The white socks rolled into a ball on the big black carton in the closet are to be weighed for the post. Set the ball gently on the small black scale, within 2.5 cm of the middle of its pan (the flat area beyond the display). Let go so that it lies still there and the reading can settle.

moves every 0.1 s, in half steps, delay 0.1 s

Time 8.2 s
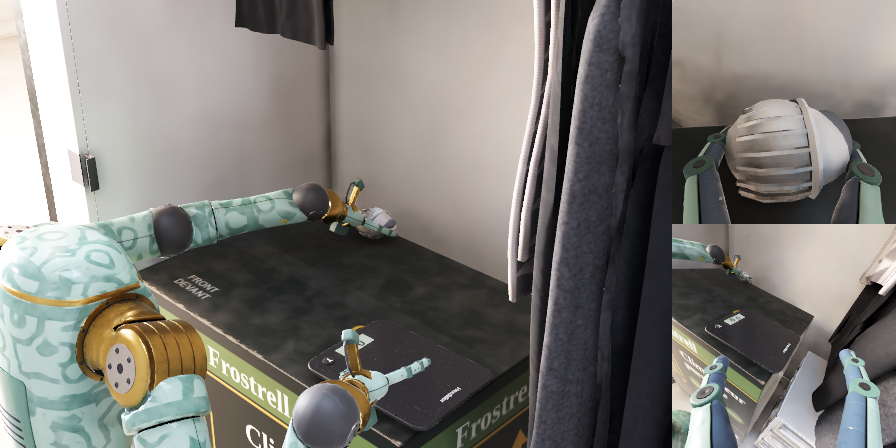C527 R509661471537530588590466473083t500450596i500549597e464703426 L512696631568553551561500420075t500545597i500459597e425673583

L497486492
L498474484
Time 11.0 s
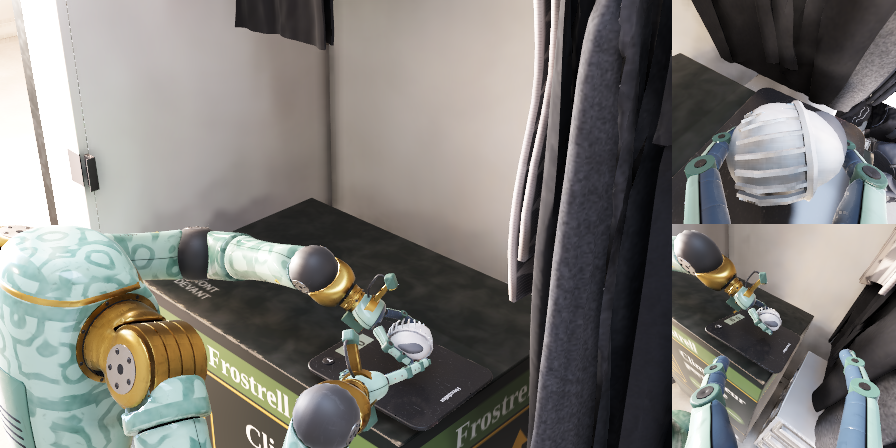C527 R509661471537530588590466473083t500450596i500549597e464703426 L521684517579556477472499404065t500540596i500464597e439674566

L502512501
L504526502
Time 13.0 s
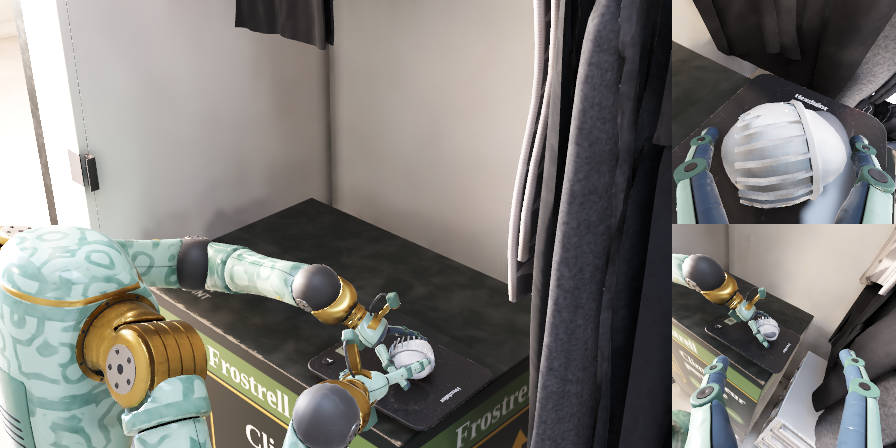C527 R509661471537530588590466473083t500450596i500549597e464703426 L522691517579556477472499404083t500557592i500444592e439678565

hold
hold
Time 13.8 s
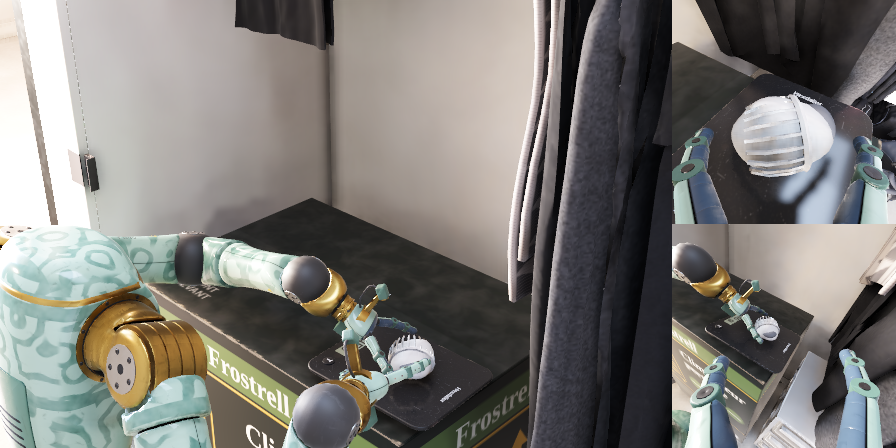C527 R509661471537530588590466473083t500450596i500549597e464703426 L517687518579556477472500404083t500559591i500442592e437677568

L444442513
L448442515
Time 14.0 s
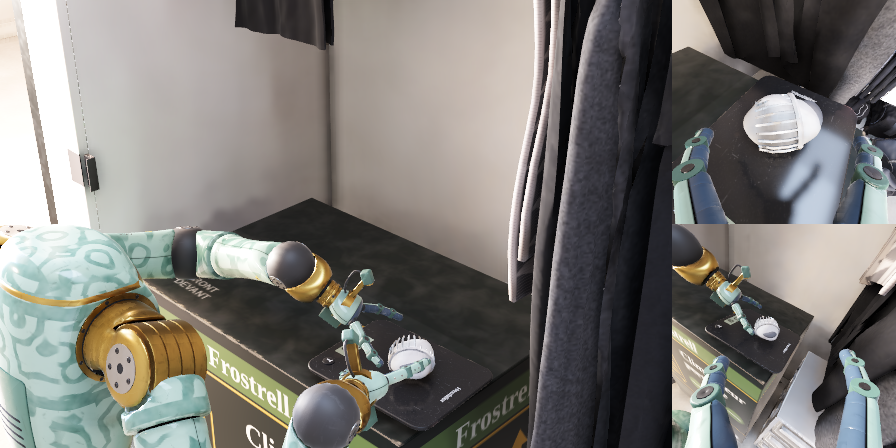C527 R509661471537530588590466473083t500450596i500549597e464703426 L512682520579556477472499404083t500558591i500442592e435676571

L453444512
L462452508
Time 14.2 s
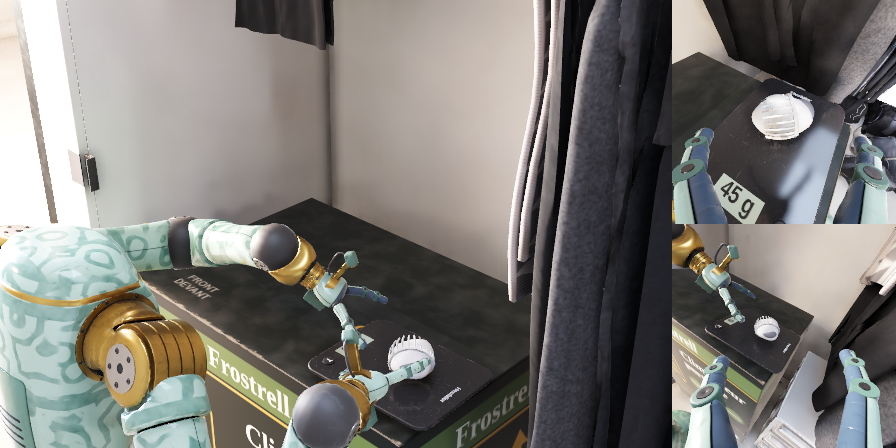C527 R509661471537530588590466473083t500450596i500549597e464703426 L506676521579556477472499404083t500558591i500442592e433674575

L471464507
L483478504
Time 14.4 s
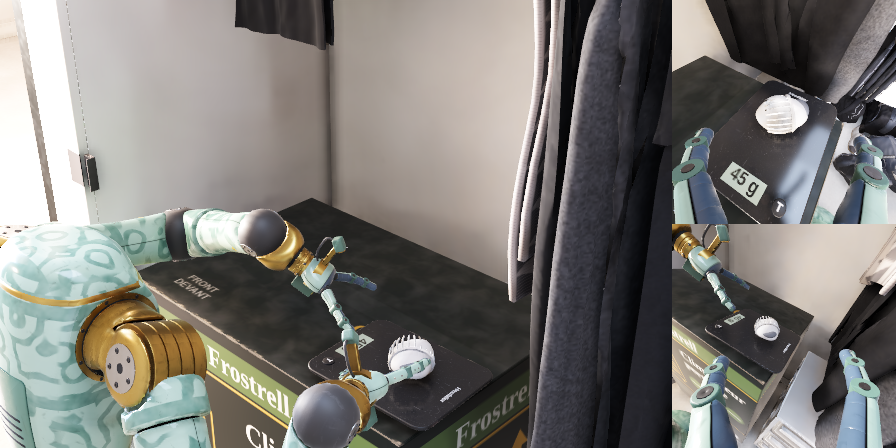C527 R509661471537530588590466473083t500450596i500549597e464703426 L503671522579556477472500404083t500558591i500442592e432671577

hold
hold
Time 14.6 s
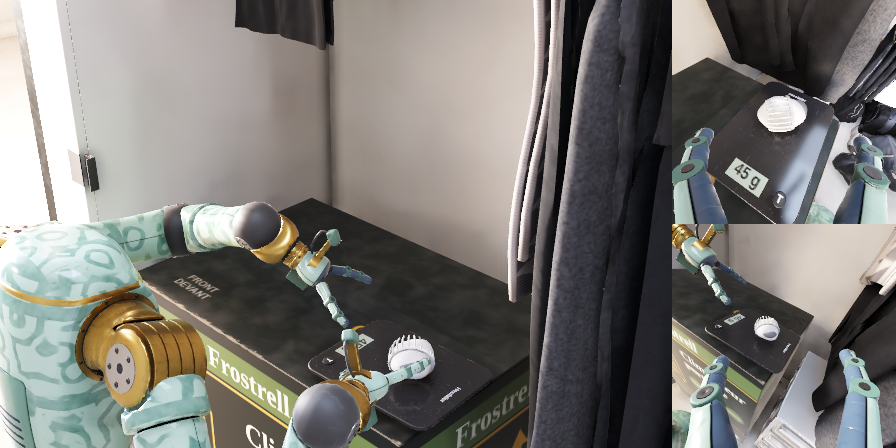C527 R509661471537530588590466473083t500450596i500549597e464703426 L502670523579556477472500404083t500558591i500442592e431670578

hold
hold
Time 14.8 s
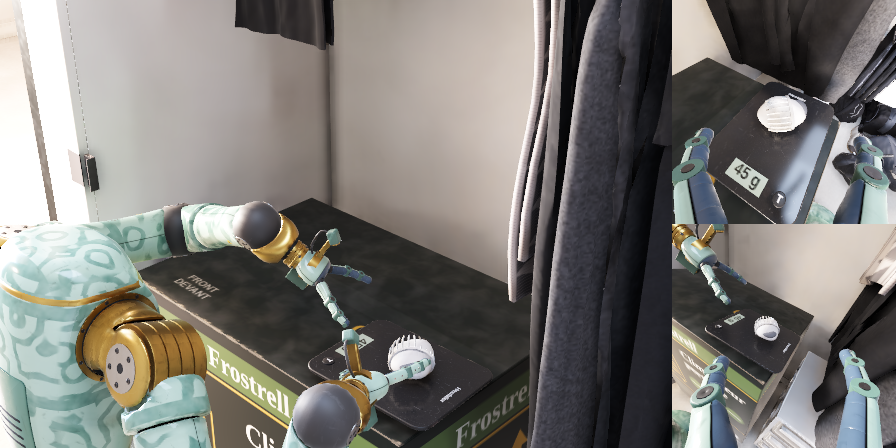C527 R509661471537530588590466473083t500450596i500549597e464703426 L502670523579556477472500404083t500558591i500442592e431670578

hold
hold
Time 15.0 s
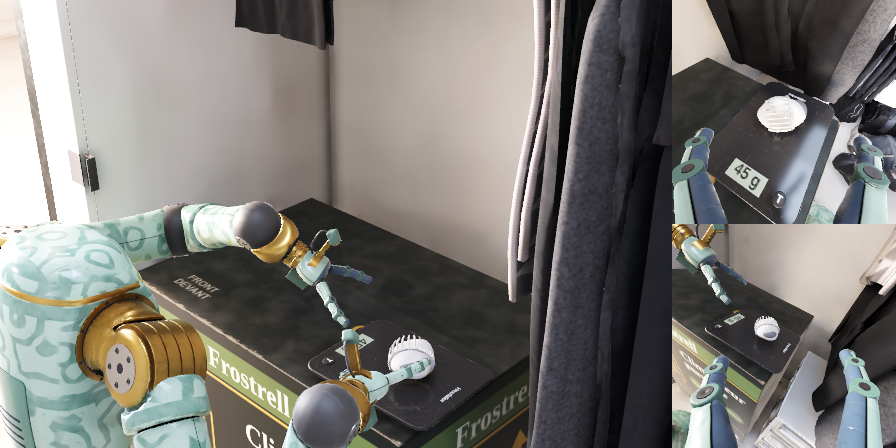C527 R509661471537530588590466473083t500450596i500549597e464703426 L502670523579556477472499404083t500558591i500442592e431670578

hold
hold
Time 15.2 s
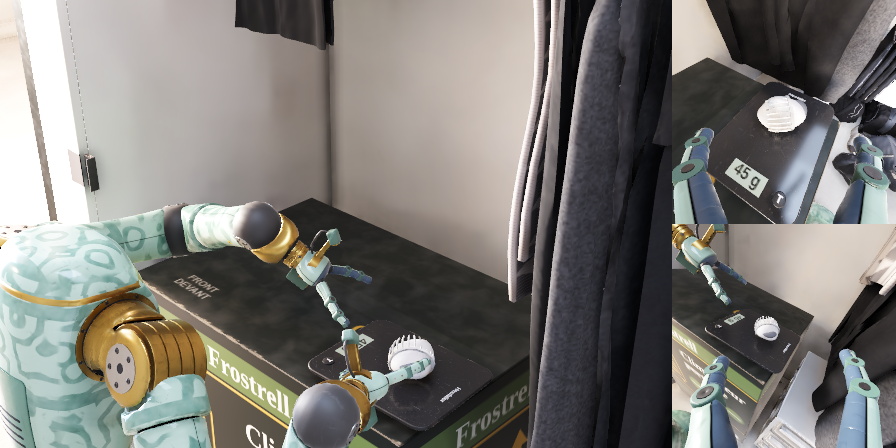C527 R509661471537530588590466473083t500450596i500549597e464703426 L502670523579556477472499404083t500558591i500442592e431670578

hold
hold
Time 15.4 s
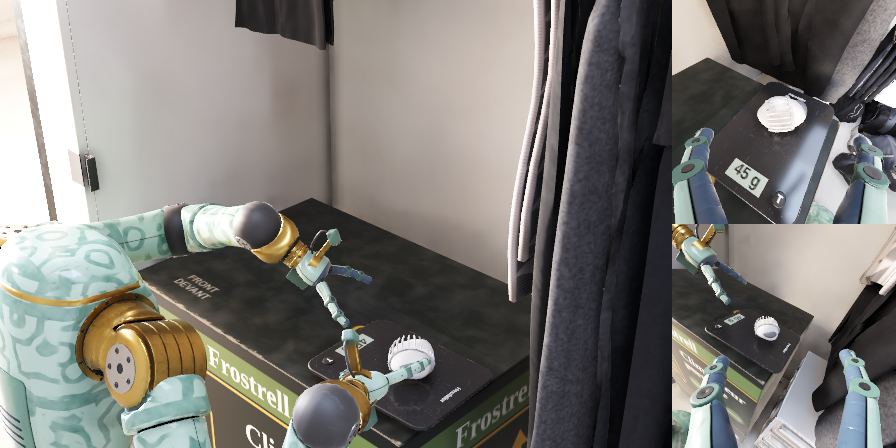C527 R509661471537530588590466473083t500450596i500549597e464703426 L502670523579556477472499404083t500558591i500442592e431670578

done
